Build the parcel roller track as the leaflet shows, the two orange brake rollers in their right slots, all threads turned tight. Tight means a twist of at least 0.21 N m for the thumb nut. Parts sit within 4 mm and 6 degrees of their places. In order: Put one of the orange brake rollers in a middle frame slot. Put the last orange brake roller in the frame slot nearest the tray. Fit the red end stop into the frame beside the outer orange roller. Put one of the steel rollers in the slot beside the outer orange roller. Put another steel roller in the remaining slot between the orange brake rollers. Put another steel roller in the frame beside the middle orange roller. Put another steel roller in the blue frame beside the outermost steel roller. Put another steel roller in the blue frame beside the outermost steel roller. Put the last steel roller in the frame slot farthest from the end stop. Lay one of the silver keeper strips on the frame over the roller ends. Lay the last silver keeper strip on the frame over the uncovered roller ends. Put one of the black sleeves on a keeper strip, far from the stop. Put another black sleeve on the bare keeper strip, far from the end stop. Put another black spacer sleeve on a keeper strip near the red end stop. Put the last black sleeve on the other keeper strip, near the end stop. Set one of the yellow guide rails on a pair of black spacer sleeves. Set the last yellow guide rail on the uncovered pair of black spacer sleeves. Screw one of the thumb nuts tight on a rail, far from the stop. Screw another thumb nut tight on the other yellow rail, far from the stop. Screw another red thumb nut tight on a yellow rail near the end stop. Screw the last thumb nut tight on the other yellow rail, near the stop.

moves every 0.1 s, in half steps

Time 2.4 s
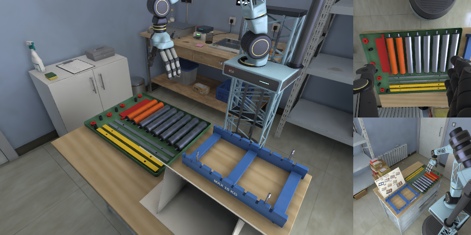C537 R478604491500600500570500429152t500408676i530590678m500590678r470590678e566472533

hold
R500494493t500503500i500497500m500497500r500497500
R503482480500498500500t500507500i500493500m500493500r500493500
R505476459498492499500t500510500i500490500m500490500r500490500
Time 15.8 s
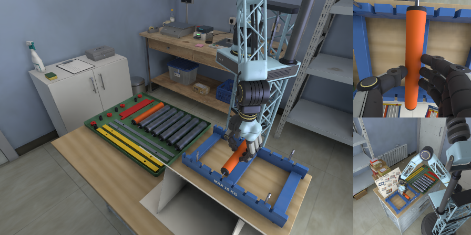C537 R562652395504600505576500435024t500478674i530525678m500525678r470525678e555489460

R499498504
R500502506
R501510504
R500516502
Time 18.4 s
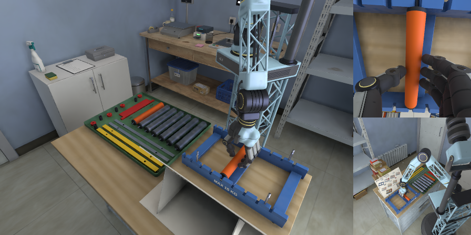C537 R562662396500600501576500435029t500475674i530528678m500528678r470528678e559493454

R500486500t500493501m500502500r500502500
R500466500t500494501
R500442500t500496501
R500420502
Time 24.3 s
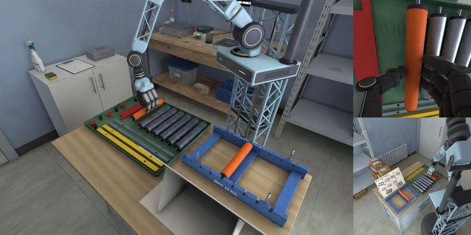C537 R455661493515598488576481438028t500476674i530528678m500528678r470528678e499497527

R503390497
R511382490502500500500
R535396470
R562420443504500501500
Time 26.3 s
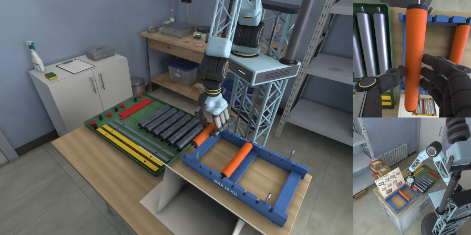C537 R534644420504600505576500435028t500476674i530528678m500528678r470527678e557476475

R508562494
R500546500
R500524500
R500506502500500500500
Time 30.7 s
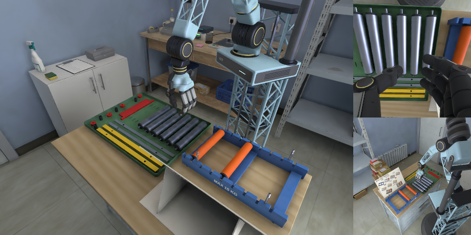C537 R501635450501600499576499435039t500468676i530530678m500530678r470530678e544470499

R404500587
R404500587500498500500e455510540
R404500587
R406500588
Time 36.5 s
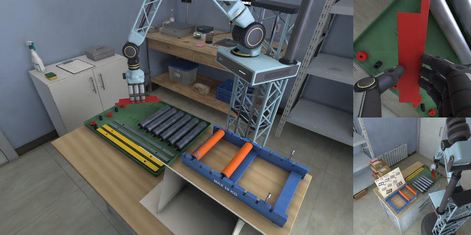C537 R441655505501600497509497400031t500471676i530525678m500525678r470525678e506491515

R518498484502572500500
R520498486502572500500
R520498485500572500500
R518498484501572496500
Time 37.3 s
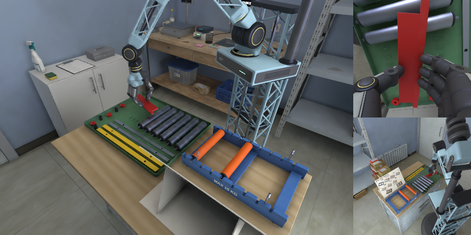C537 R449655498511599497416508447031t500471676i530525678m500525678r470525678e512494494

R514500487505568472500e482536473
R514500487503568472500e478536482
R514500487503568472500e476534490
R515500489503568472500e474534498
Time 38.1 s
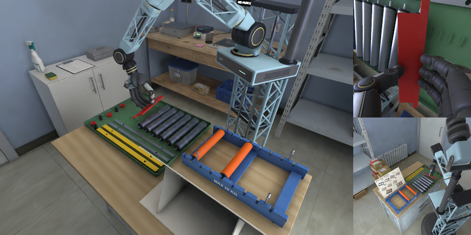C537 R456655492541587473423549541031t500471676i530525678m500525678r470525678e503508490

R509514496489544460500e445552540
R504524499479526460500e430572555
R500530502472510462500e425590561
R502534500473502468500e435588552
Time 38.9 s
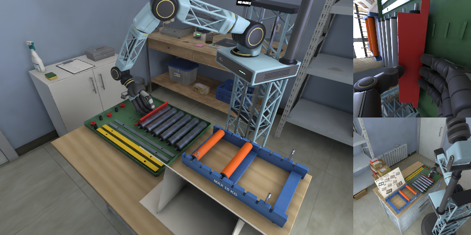C537 R459666489563560450454580538031t500471676i530526678m500526678r470526678e483533504

hold
hold
hold
R502498499499500498500
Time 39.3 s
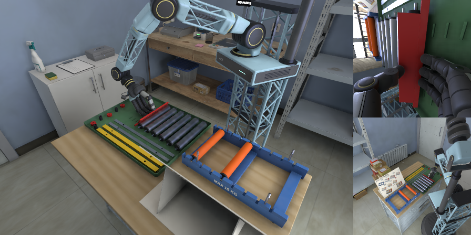C537 R459667489563559450454580537031t500471676i530526678m500526678r470526678e483534504

R504496499497500495500t500510497i500495498m500495498r500495498
R504496499t500501499i500501499m500501499r500501499
R503494497t500499500i500502500m500502500r500502500
R503494497t500494500i500505500m500505500r500505500
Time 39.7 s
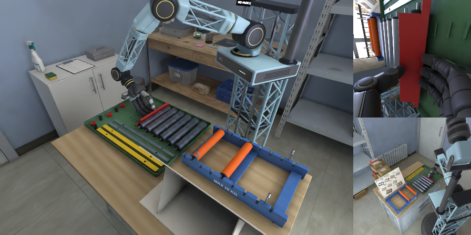C537 R460666489564558449455582537033t500472675i530528678m500528678r470528678e483534505

R505494497t500496501i500503500m500503500r500503500
R505496497500500502500t500494501i500505500m500505500r500505500
R505496495503500505500t500498501
R507498496508500510500t500495500i500505500m500505500r500505500
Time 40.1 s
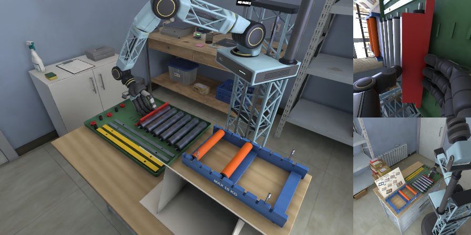C537 R461665488562560450453580538044t500467676i530534678m500534678r470534678e484532504

R508502494514500518500t500493499i500507499m500507499r500507499
R510504492521500524500i500507499m500507499r500507499
R511506490524500527500t500498500i500502500m500502499r500502499
R510508492522500526500t500499500e552452443
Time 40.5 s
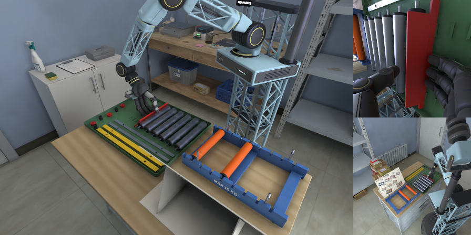C537 R462667487552575458442567547057t500461675i530542678m500542678r470542678e492522496

R507506496522500526500t500501500i500502500m500502500r500502500
R505500495520498526500t500502500i500499500m500500501r500500501
R505494497517498521500t500510498i500495499m500496500r500496500
R502498500512500511500t500518496i500490499m500490499r500490499
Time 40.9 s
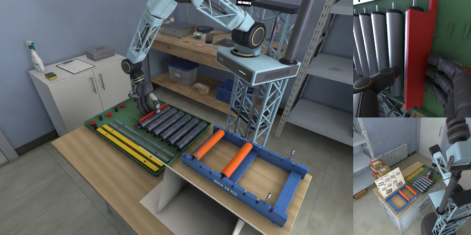C537 R463667486537588470431547555050t500466675i530538677m500539678r470539678e502513486

R498506501503500503500t500500501i500500501m500499500r500499500
R495508505t500496502i500500501m500499501r500499501
R492500506503500503500t500495502i500497501m500497501r500497501
R493492504508500510500r500495500
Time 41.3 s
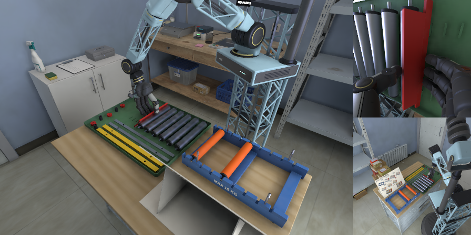C537 R462668487536589472431546556046t500467676i530536678m500536678r470536678e502513485

R495486503513500516500t500502500i500495500m500494500r500494500
R494484507515500520500t500503500i500494500m500494500r500494500
R494484507517500521500t500504499i500498499m500498499r500498499
R495486503519500521500t500513496i500495498m500495498r500495498
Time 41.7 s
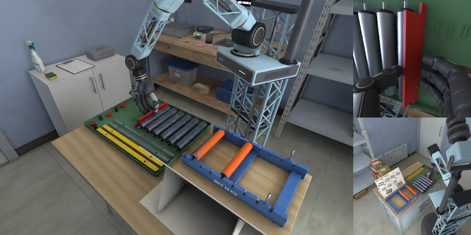C537 R461665489522596483426528561038t500469676i530529678m500529678r470529678e510506480

R495488503519500521500t500516495i500494498m500494498r500495498
R497490503517498521500t500521493i500491498m500491498r500491498
R497492503515498520500t500518494i500489498m500490498r500490498
R498494501516500518500t500515495i500489498m500490498r500489498e543492459
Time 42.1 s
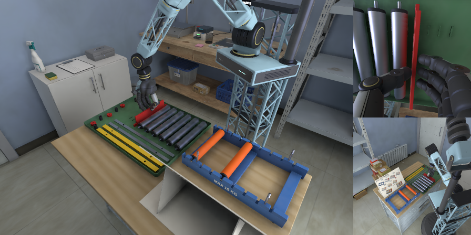C537 R459663490506600495422508563007t500489669i530519675m500520675r470520675e520502474

R498498501515500516500t500510497i500491498m500491498r500491498
R500502500510500511500t500508497i500492498m500492498r500493498
R500504498t500510496i500492498m500492498r500493498
R502510499t500512496i500490498m500491498r500491498
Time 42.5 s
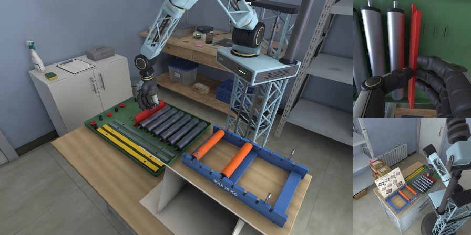C537 R459663490500600500422500563002t500492669i530517676m500517675r470517675e525501468

R502514499t500511496
Rt500511496i500489497m500490498r500490498
Rt500512496i500488496m500488497r500488497
Rt500512495m500488496
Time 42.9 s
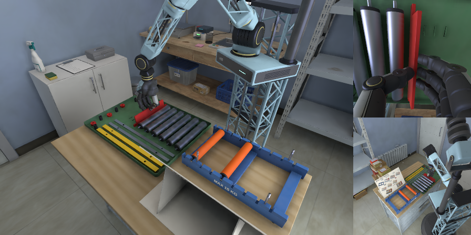C537 R459663490499600500422499563001t500493669i530517677m500517677r470517677e525501468

Ri500487496r500488496
hold
hold
R502502499
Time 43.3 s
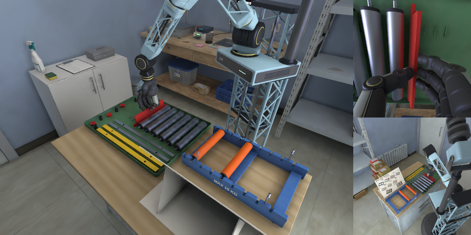C537 R459663490499600501422499563001t500493669i530517677m500517677r470517677e525501468

R502490499
R502474500
R500454502t500514494i500487495m500487495r500487495
R500434500
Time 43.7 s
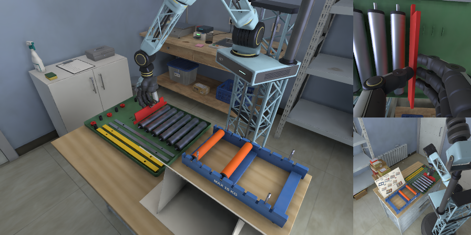C537 R459656490500600500422500563001t500492670i530516677m500517677r470517677e528498469

R500414498e550456505
R508394494e567446505
R518388484502500500500e578438511
R541408461503500503500e581430529
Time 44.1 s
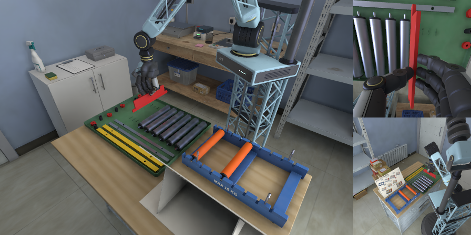C537 R462634487499600501422499563001t500492671i530517677m500517677r470517677e542486471

R565438438505500503500e578430542
R584468420507502506500e572442541
R592488412507502506500e562456530
R595498409507500506500e555468520
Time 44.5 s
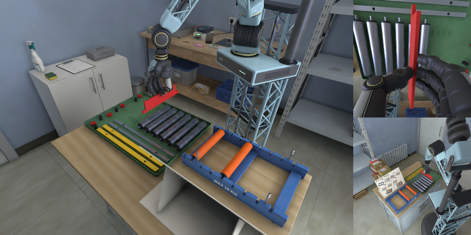C537 R478629473495600505423493564001t500492671i530516677m500517677r470517677e557473479

R595498409504500507500e550474515
R595498410504500507500e545480509
R595498410505502505500e540488504
R594500412505502505500e535494499
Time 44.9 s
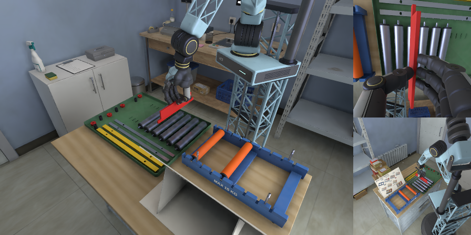C537 R501629451489599509424485564001t500492671i530516677m500517677r470517677e568469481

R595498410505502505500e530496497
R594498412505500505500e525500490
R589500415505500505500e535508474
R582516422505502505500e543520453
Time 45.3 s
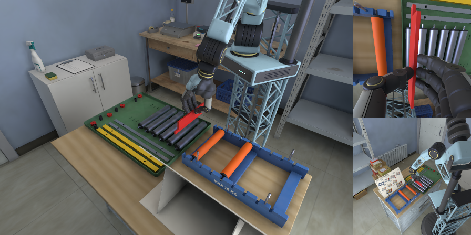C537 R520629432484598514425479563001t500492671i530516677m500517677r470517677e575469478

R573538432505502505500e540532438
R551560455e523542434
R524572477e505544439
R505566495e493540453
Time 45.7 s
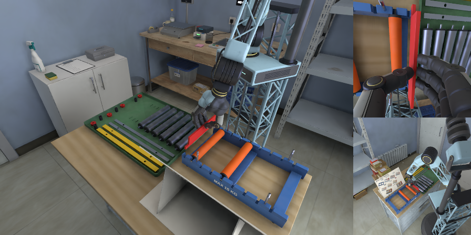C537 R530641424482597516426476563001t500492671i530516677m500517677r470517677e581477464

R500550502e490530467
R500528502e492516482
Re497506495
Re500500502
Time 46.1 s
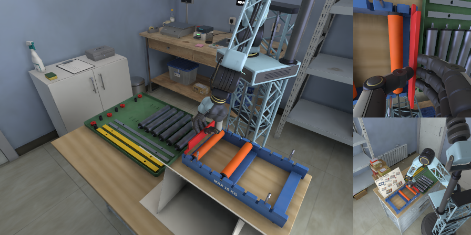C537 R530648424483597516426477563001t500492671i530516677m500517677r470517677e580482459

R500496502500500502500i500486494e500498502
R500498500
hold
hold
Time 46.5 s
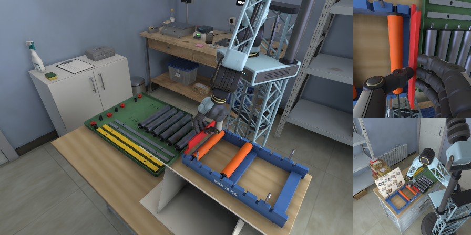C537 R530648424482597515426476563001t500492671i530516677m500517677r470517677e580482459

R497504503497500495500
R495512505494500492500
R493516504494500492500
R498516501
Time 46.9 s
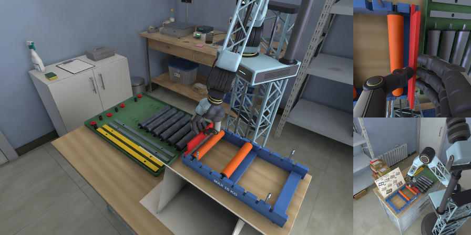C537 R529651424486598512425482564001t500492671i530516677m500517677r470517677e574482460

R500516500498500500500
R500518500
R500516502
R500516502
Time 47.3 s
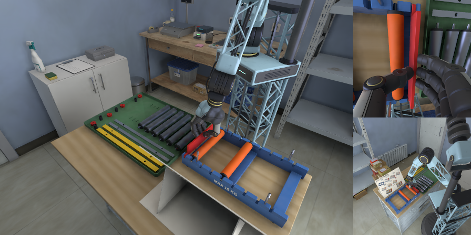C537 R529654424486598511426482564001t500492670i530516677m500517677r470517677e573484458

R500518502
Ri500487495
hold
hold
R500500502
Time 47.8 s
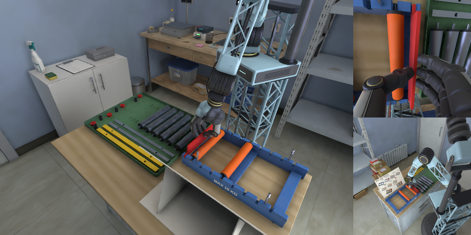C537 R529654424486598512426482564001t500492670i530516677m500517677r470517677e574484458

R500486502
R500474502
R500464502
R500476500t500516492m500488496r500488496
